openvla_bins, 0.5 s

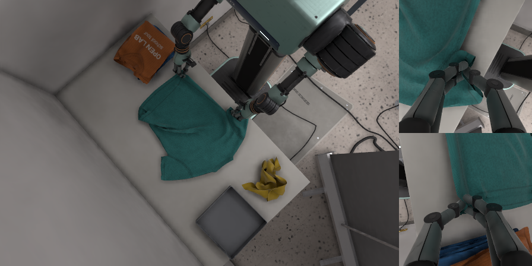R -78 -279 1317, -4 49 87, -70 61 -37, 0, tips 0 -8 146, 12 3 148, -12 3 146. L 171 -99 1319, -42 7 91, 39 -89 25, 0, tips 0 4 146, 12 -3 148, -12 -7 147. Base. Camera 1322, 0 -10 -99

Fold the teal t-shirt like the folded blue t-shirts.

128 128 128 128 128 128 1 128 128 128 128 128 128 128 128 128 127 128 120 128 128 128 0 128 127 126 128 130 126 128 130 127 128 128 128
